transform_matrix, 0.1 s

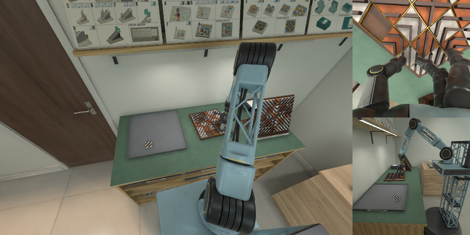R 589 -365 54, -1 -1 -100, 71 -70 0, 21, tips 0 -24 176, 30 94 177, 0 20 178, -30 95 176. Base. Head -14 47. Camera 17 184 920, 66 -17 -73, -24 -97 0
matrix: 0.704 0.710 -0.011 0.589 0.710 -0.704 -0.012 -0.365 -0.017 0.001 -1.000 0.054; gripper: 0.021; thumb: 0.000 -0.024 0.176; index: 0.030 0.094 0.177; middle: 0.000 0.020 0.178; ring: -0.030 0.095 0.176
base: 0.000 0.000 0.000
head: -0.247 0.821

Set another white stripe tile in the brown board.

matrix: 0.704 0.710 -0.011 0.589 0.710 -0.704 -0.012 -0.365 -0.016 0.001 -1.000 0.053; gripper: 0.006; thumb: 0.000 -0.017 0.174; index: 0.030 0.097 0.175; middle: 0.000 0.009 0.174; ring: -0.030 0.098 0.175
